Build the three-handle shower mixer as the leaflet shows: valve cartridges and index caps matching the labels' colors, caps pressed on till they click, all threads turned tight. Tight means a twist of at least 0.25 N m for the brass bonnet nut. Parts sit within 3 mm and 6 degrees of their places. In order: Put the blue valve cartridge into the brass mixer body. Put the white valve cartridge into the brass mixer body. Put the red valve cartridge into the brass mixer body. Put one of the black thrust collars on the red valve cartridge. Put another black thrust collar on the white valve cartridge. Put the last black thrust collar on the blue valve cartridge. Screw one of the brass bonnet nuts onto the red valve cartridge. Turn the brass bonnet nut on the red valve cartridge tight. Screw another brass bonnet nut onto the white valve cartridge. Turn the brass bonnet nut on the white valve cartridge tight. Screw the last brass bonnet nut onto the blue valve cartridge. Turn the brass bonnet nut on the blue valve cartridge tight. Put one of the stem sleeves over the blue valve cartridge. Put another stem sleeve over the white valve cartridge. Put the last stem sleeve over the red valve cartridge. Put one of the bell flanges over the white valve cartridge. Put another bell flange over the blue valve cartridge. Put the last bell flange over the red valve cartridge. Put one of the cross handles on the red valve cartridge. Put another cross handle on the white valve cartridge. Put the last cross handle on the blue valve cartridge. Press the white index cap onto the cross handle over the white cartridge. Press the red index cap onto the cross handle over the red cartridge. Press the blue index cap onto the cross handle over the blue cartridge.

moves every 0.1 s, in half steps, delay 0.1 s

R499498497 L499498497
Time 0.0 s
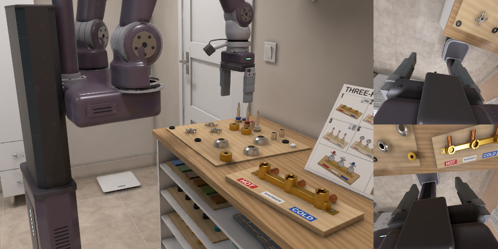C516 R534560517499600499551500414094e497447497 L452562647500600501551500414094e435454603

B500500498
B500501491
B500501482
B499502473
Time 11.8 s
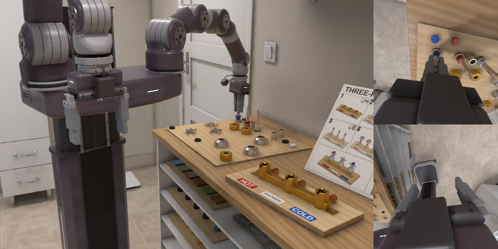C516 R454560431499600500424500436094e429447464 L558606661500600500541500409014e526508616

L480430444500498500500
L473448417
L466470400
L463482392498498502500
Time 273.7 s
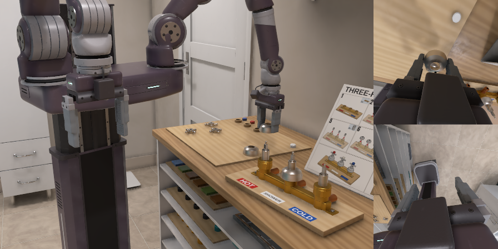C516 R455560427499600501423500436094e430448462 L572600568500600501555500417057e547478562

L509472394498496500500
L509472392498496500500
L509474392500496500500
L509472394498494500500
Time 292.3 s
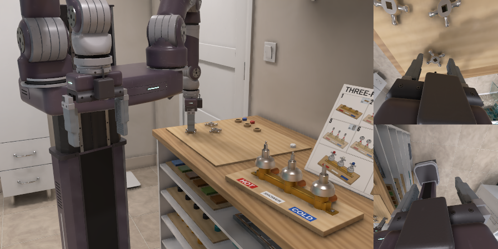C516 R455560428499600500423500436094e430448461 L504616622500600500500500400063e501490614

L498508498500500500500
hold
L500498500
L500498500500500500460
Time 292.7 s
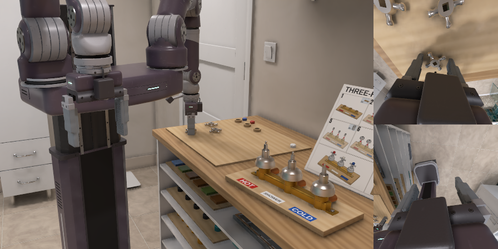C516 R455560428499600501423500436094e430448461 L503619622500600500500500400063e501493614

L500498498500500500460
L498498498500500500460
L498498500500500500490
L500498500500500500490
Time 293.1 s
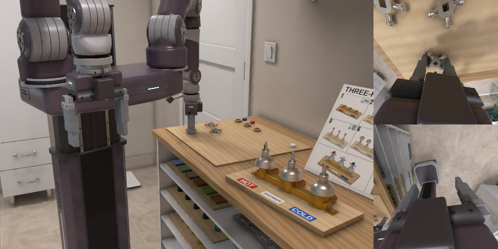C516 R455560428499600501423500436094e430448461 L504619622500600500500500400043e501493614

L500498498500500500490
hold
hold
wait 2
L498472500
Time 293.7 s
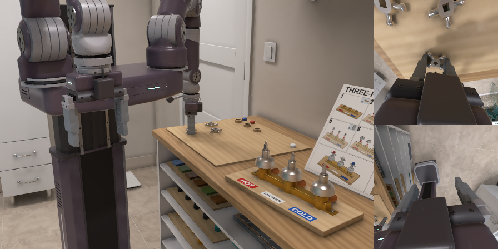C516 R455560428499600500423500436094e430448461 L504619622500600500500500400043e501493614

L500444496
L508428477500502500500
L519426452500504500500
L532442425500504500500
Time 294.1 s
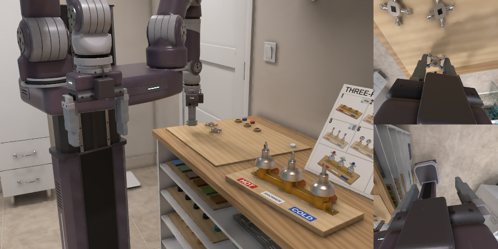C516 R455560428499600500423500436094e430448461 L505608620500600500499500400043e501483612

L540464405500504500500
L542476398500506500500
L540476398498506500500
L540476398498506500500
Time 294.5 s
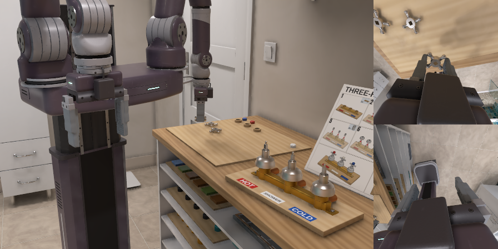C516 R455560428499600500423500436094e430448461 L514600601499600501495501400043e507474593

L540476400498506498500
L540476400498506498500
L540476400496506498500
L540478402496506498500
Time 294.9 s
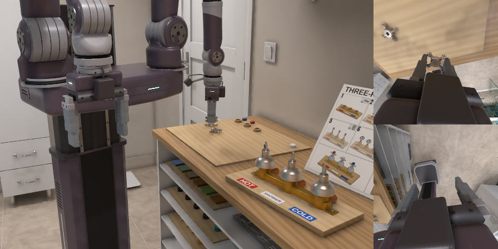C516 R455560428499600500423500436094e430448461 L523594580499600502491502400043e513469573

L540478402498506498500
L540478402498506500500
Re500502500 L538478401498506500500e567476436
Re500504500 L538482401496506500500e575476435
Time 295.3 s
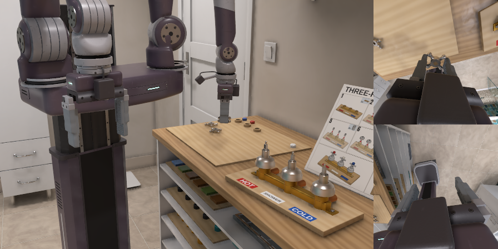C516 R455560427499600500423500436094e430448461 L533589559499600502487502401043e518464557

L540484400496506500500
L542486404498506498500
L536488399498506500500
L540490398496506500500
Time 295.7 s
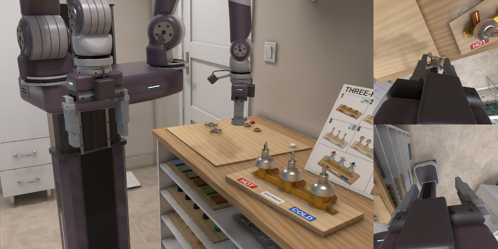C516 R455560427499600500423500436094e430448462 L542585538500600502483502401043e526460542

L542492398496506500500
L540496405498506500500
L537500413498506500500
L531500427
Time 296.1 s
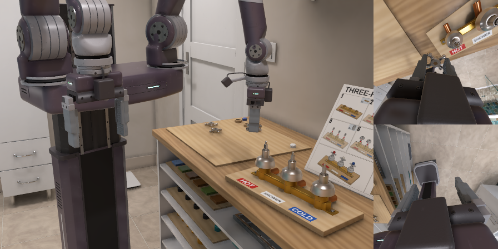C516 R455560427499600501423500436094e429448462 L550584517499600501479501402043e528462528

L526500440498502498500
L519498456498502498500
L511498469
L508498485
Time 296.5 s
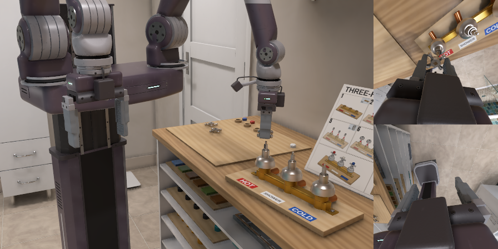C516 R455560427499600501423500436094e429448462 L555585506500600501477501403043e529465521

L502498496
hold
hold
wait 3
L496498504
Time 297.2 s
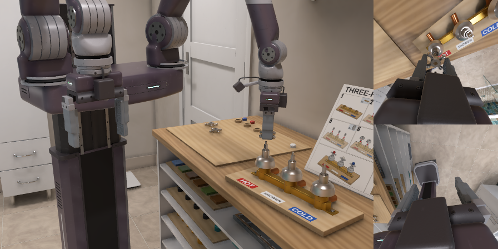C516 R455560427499600501423500436094e429448462 L556585504500600500477500403043e530465520

hold
hold
hold
L498504502500502500500
L498512502
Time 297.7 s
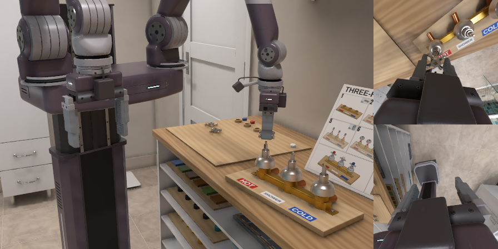C516 R455560427499600501423500436094e429448462 L556585505500600500477500403043e530465520

L498520502
L498526502
L496524502
L498520502
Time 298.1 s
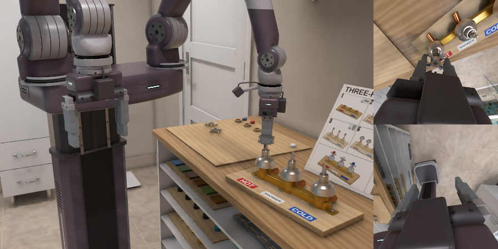C516 R455560427499600501423500436094e429448462 L556589505500600500476500403043e532468519

L498516502
L498512502
L498506500
hold
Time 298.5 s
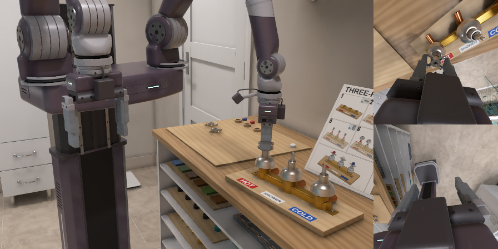C516 R455560427499600501423500436094e429448462 L556594505500600500476500403043e533472518

hold
hold
L498500502500502500520
hold
hold
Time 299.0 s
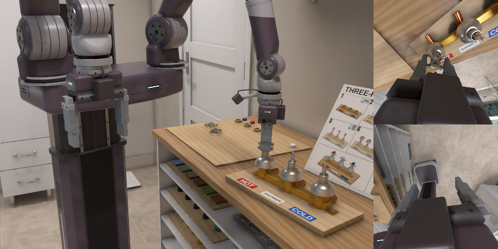C516 R455560427499600501423500436094e430448462 L556594505500600500476500403051e533472518

hold
hold
hold
L498472502
L497448508500498500500
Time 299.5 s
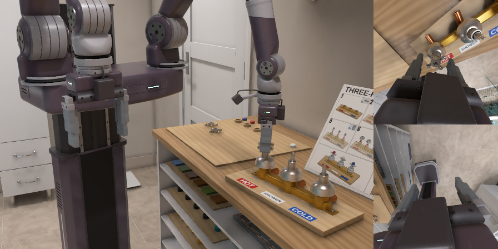C516 R455560427499600501423500436094e429448462 L555593505500600501475500403063e534472518

L490446537500492500500
L483458571500486500500
L479478592500480500500
L475498604500478500500
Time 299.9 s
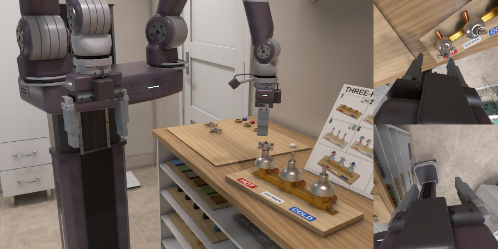C516 R455560427499600501423500436094e429448462 L554583515501600500482500402063e529463525

L475508606500476500500
L475510608502476502500
L475508608502478500500
L475508610502478500500
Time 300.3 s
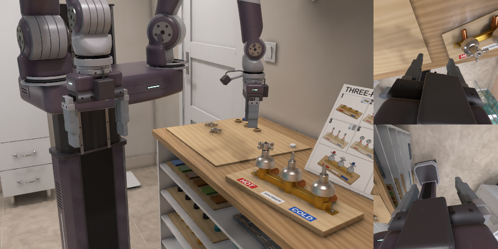C516 R455560427499600501423500436094e430448462 L549585537500600499499499400063e529461539

L473508608502476500500
L473510608502476500500
L473510608502478500500
L475512608502478500500
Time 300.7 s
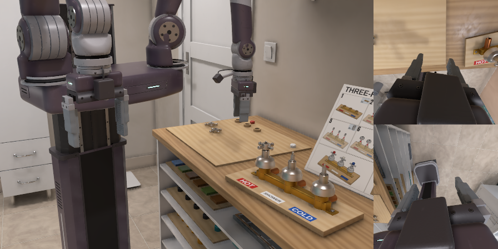C516 R455560427499600501423500436094e429448462 L544587560500600499516499401063e529462556

L475516608502476500500
L475518608502476500500
L473522606502478500500
L473524606504476500500
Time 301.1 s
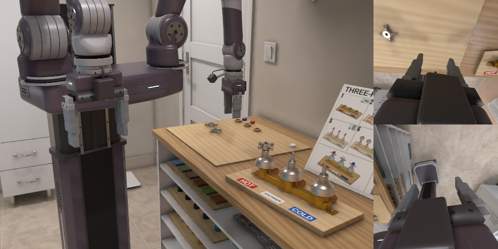C516 R455560428499600501423500436094e429448462 L540591583500600499532499405063e526465573

L473526606504476502500
L475526606502478502500
L475526606502478500500
L475526604502476500500
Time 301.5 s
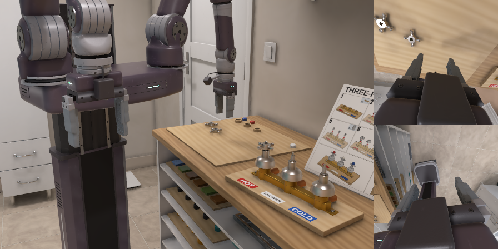C516 R455560428499600501423500436094e429448462 L535596605500600499547499412063e522472589

L475526604504476500500
L475526604504478500500
L478524598502478500500
L479522588502480500500
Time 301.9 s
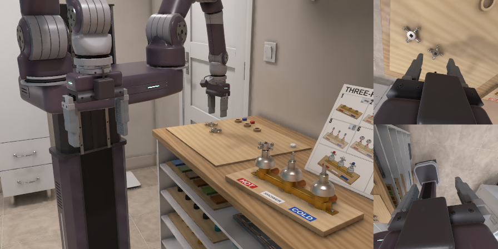C516 R455560428499600501423500436094e430448462 L531602625500600499560499420063e516480602

L482520575502484500500
L484516561502486500500
L488510543502490500500
L491506529502494500500
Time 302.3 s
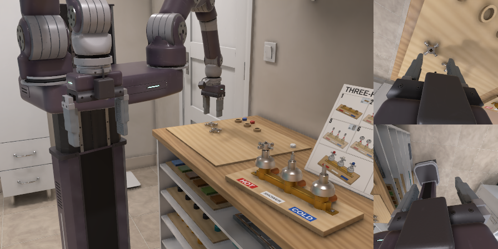C516 R455560428499600501423500436094e429448462 L527606643500600499570499429063e512488610

L496502516502496500500
hold
hold
L498498498502500500500
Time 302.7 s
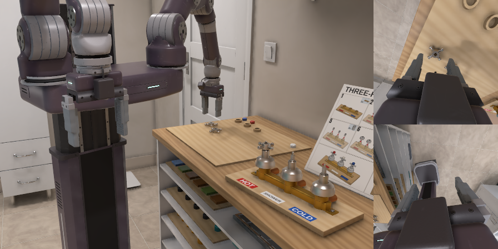C516 R455560428499600501423500436094e429448462 L526607646500600499572499430063e511491612

hold
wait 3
L500498498
L502498496
hold
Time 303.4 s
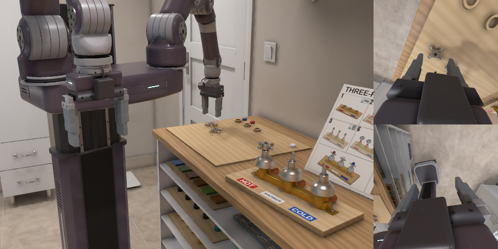C516 R455560428499600500423500436094e429448462 L526607645500600500572500430063e511491612

hold
hold
L496518498
L496538498
L496544498
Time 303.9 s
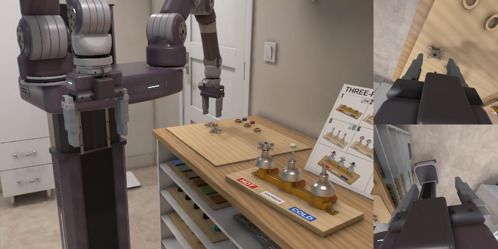C516 R455560428499600501423500436094e429448462 L527607645500600500572500430063e512492612

L498540500
L498530498
L498520498
L498508498
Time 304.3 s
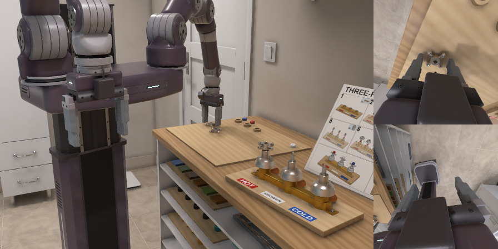C516 R455560428499600500423500436094e429448462 L526618645500600500572500430063e512500614

hold
hold
L500498498500500500460
L500500498500500500460
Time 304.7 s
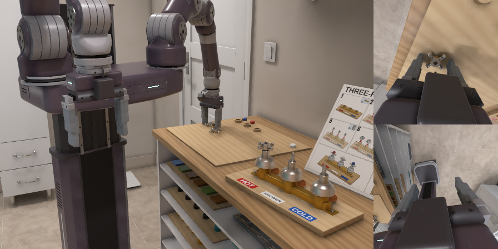C516 R455560428499600501423500436094e429448462 L526619645500600500572500430063e512501614

L498500498500500500460
L498498498500500500490
L498498498500500500490
L498498498500500500490
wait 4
L500472498
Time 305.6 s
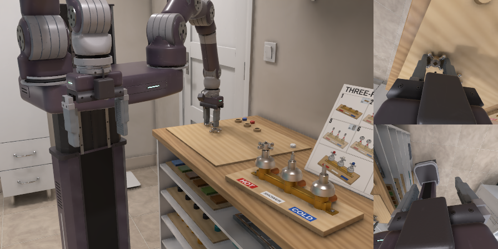C516 R455560428499600500423500436094e429448462 L526619645500600500572500430043e512501614

L501444494
L507426475500498500500
L513426447500494500500
L520444420500492500500
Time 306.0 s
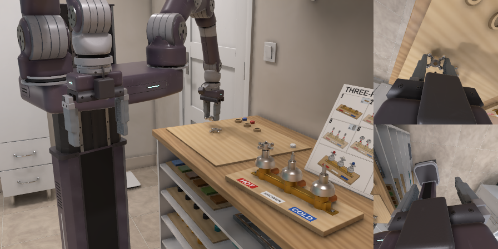C516 R455560428499600500423500436094e429448462 L527610643500600500572500431043e512492612

L526466400498492502500
L529478392498490502500
L529480392498490500500
L527478392498490498500
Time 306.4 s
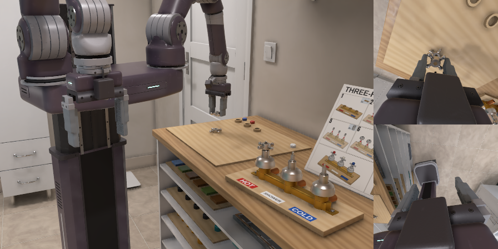C516 R455560428499600500423500436094e429448462 L532601624499600501577501436043e517480601

L525478392498490500500
L525478392498490500500
L527480392498490500500
L529478392498490500500
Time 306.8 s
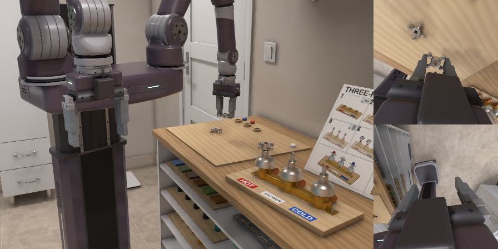C516 R455560428499600500423500436094e429448462 L538597601500600501581501441043e524473588

L527478392498490500500
L525480392498490500500
L527480392500490498500
L527478392500490498500
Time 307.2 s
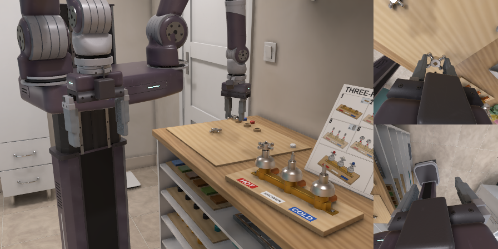C516 R455560428499600500423500436094e430448462 L544593579499600501585501448043e530468572

L527478392498490500500
L525480392498490500500
L527480392498490500500
L529478392498490500500
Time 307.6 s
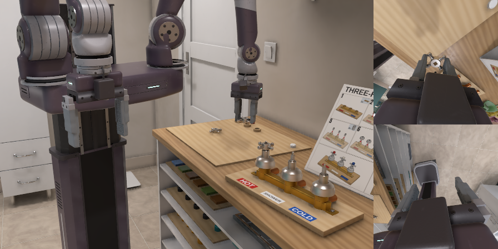C516 R455560427499600500423500436094e430448462 L550589556500600501589501454043e533464553

L527480392496490500500
L527482392496490500500
L529484392498490500500
L529488390498490498500
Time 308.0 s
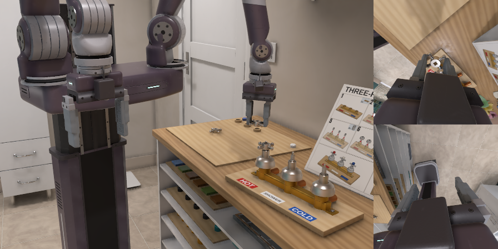C516 R455560427499600500423500436094e430448462 L556585533499600501592501461043e532463538

L527492392498490498500
L529494392498490500500
L529496392498490500500
L527498396496490500500
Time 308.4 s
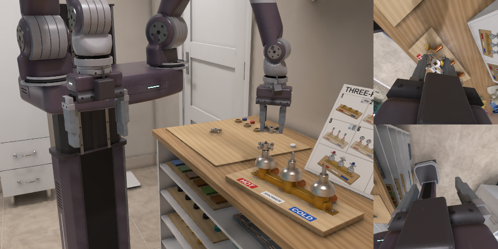C516 R455560427499600501423500436094e429448462 L562584510500600501595501468043e532465524

L524500406496490498500
L520500420498492498500
L517498435498494498500
L511498453498496500500
